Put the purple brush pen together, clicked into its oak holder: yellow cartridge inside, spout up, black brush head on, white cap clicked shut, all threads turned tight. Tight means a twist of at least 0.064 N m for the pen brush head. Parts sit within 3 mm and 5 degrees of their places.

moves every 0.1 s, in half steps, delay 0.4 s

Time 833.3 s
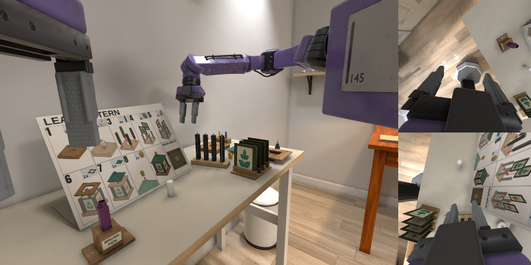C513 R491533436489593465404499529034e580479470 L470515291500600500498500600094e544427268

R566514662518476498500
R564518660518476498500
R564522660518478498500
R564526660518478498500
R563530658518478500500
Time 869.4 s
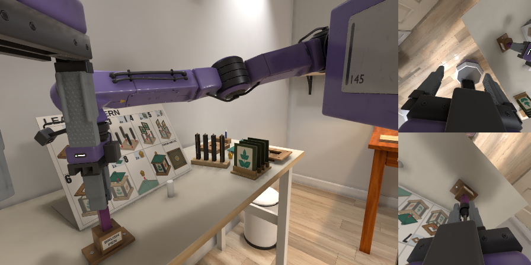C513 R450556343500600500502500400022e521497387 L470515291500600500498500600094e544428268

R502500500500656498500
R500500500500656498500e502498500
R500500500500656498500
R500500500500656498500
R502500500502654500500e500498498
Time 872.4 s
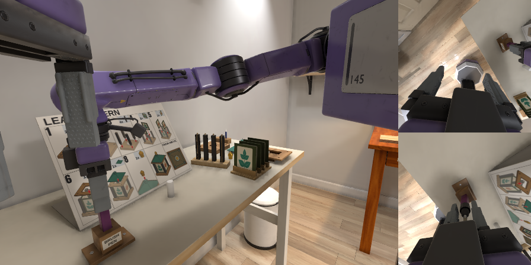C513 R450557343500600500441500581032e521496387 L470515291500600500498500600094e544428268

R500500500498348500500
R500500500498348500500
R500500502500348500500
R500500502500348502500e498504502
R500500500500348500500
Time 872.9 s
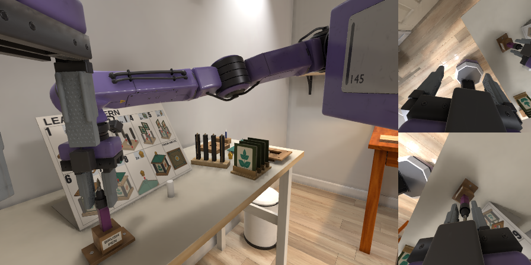C513 R450557343500600500401500485032e521496386 L470515291500600500498500600094e544428268

R500500500498348500500
R500498500498352500500e502508500
R500500500498372500500
R500500500500398500500
R500500500500438502500
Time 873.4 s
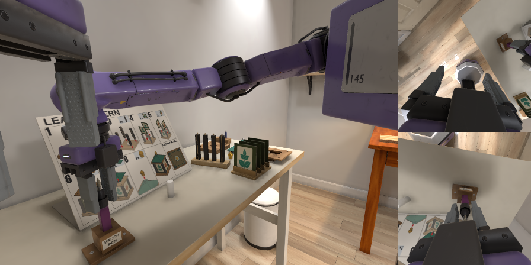C513 R450557343501600500469500405032e521497387 L470515291500600500498500600094e544428268

hold
R500500500500490500500
hold
hold
hold
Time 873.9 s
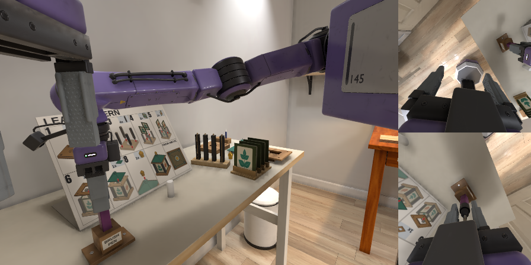C513 R450557343500600500543500410032e521497386 L470515291500600500498500600094e544428268

hold
R500500500500542500468
R500500500500584500500
R500500500500620500500e500502502
R500500500500634500500
R500500500500640500500
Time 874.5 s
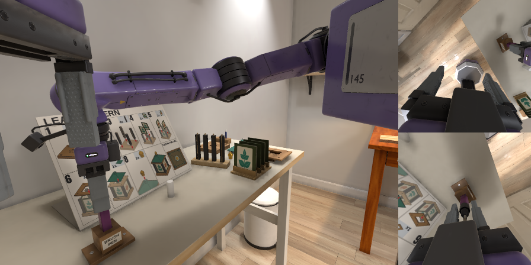C513 R450557343501600500546500411032e521497386 L470515291500600500498500600094e544428268

R502500500500642500500
R502500500500644500500e498502500
R502500500500644498500
R502500500500644498500
R502500500500644498500
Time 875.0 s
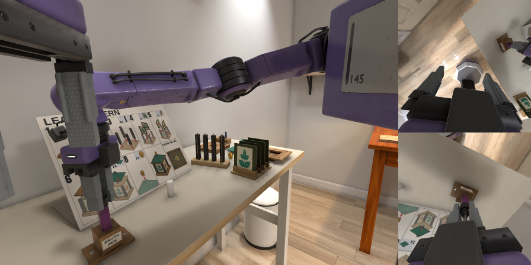C513 R450557343500600500471500404022e521497387 L470515291500600500498500600094e544428268

R502500500500644498500e498498498
R502500500500644498500
R502500500500646498500
R502500500500646498500e499500496
R502500500500644498500
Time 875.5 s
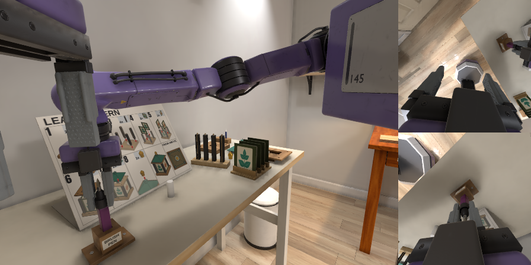C513 R450557343500600500403500477022e521496387 L470515291500600500498500600094e544427268

R502500500500644498500
R502500500500644498500
R502500500500644498500e500498498
R502500500500640498500
R502500500500632500500
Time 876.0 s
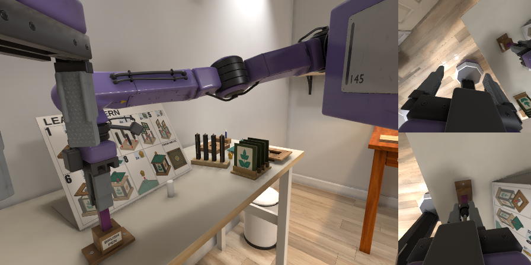C513 R450557343500600500431500573022e521496387 L470515291500600500498500600094e544427268

R500500500500614500500e500498500
R500500500500594500500
R500500500500572500500
R500500500500556500500
R500500500500546500500
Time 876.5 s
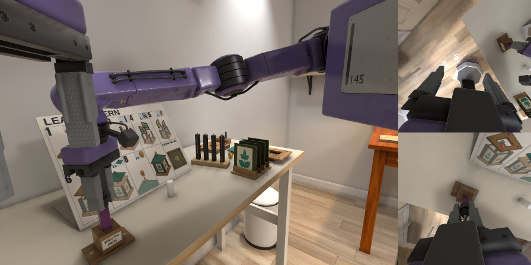C513 R450557343500600500526500597022e521495387 L470515291500600500498500600094e544428268

R500500500498542500500
R500500500500532500500
R500500500500524500500
R500500500500518500500e502506498
R500500500500516500500
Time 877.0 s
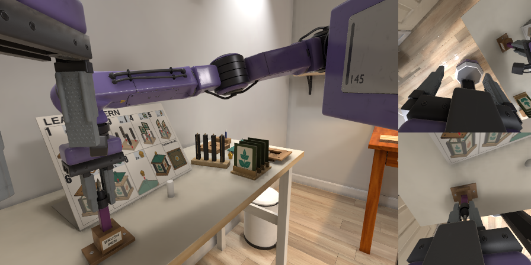C513 R450557343500600500572500570022e521494387 L470515291500600500498500600094e544428268

R500500500500514500500
R500500500500514500500
R500500498500514500500
R500500500500514500500
R500500500500514500500
